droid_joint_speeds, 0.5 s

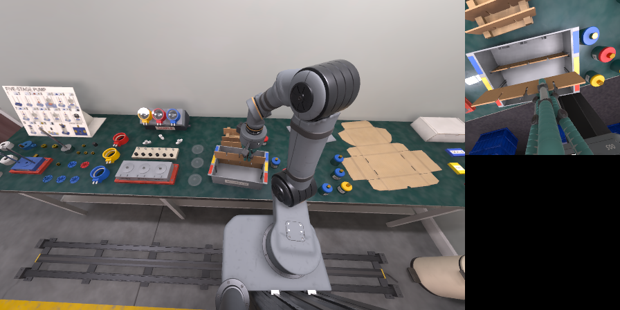R joints 7 -32 5 135 -8 44 -9, 436 97 149, 2 5 -100, 35 -93 -4, 7. Torso joints 740. Base. Head 0 54. Camera 12 168 764, 58 0 -81, 0 -100 0

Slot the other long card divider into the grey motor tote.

[-0.03, -0.04, -0.03, 0.23, 0.08, -0.24, 0.11, 1.00, 0.000, 0.000, 0.000, 0.000, 0.00, 0.00]
